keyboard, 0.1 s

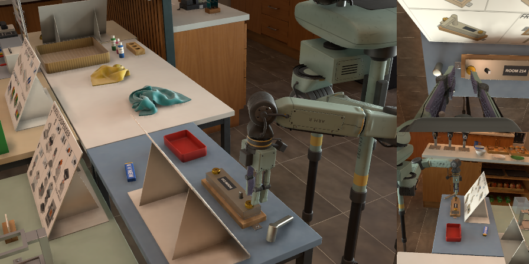R 123 715 977, -6 100 -4, -46 1 89, 34. Base. Camera 1621, -2 47 88, 100 4 0

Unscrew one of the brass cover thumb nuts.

> a2 f9 w3 e1 l1
